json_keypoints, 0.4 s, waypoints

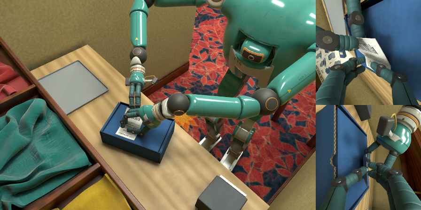R 610 -211 883, 73 61 -31, 31 11 94, 2, tips 0 -12 146, 12 8 146, -12 7 147. L 675 -189 861, 41 -61 -68, -4 73 -68, 11, tips 0 13 145, 12 -14 146, -12 -14 147. Base. Camera 1038 239 1669, -49 -40 -77, -65 76 2
{"right": {"points": [522.2, -283.8, 920.2, 606.2, -211.8, 872.3, 613.0, -209.3, 893.0], "thumb": [0.0, -11.7, 145.7], "index": [11.5, 7.5, 146.5], "middle": [-11.5, 7.1, 146.8]}, "left": {"points": [626.3, -115.9, 942.7, 674.9, -178.0, 851.0, 676.1, -200.4, 871.9], "thumb": [0.0, 13.4, 144.7], "index": [11.5, -14.5, 146.5], "middle": [-11.5, -14.2, 146.7]}, "base": [0.0, 0.0, 0.000]}

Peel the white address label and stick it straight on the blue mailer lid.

{"right": {"points": [516.7, -286.3, 920.9, 598.0, -215.1, 865.3, 610.0, -210.7, 901.7], "thumb": [0.0, -19.9, 145.0], "index": [11.5, 16.0, 146.5], "middle": [-11.5, 16.5, 146.8]}, "left": {"points": [626.9, -115.3, 933.3, 674.1, -168.8, 833.4, 676.5, -207.0, 868.5], "thumb": [0.0, 33.9, 149.7], "index": [11.5, -14.8, 146.6], "middle": [-11.5, -14.5, 146.8]}}
